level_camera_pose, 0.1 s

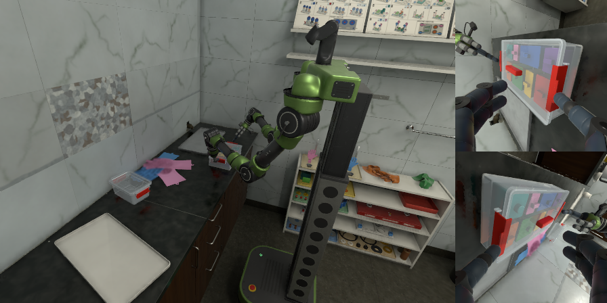R 106 743 1650, -55 50 -67, 19 -71 -68, 85, tips 0 -51 146, 12 51 147, -12 51 147. L -10 745 1392, 27 57 77, -19 82 -54, 63, tips 0 40 146, 12 -40 147, -12 -41 147. Base. Camera 866, 3 46 89, 100 -6 0
R527686663445550433519429432085t500500500i500500500m500500500 L497686598527557577481582446063t500500500i500500500m500500500 B500500500

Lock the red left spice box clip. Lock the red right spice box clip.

R528677667446550432519429432086t500498500 L496677594528557577481582446064t500501500
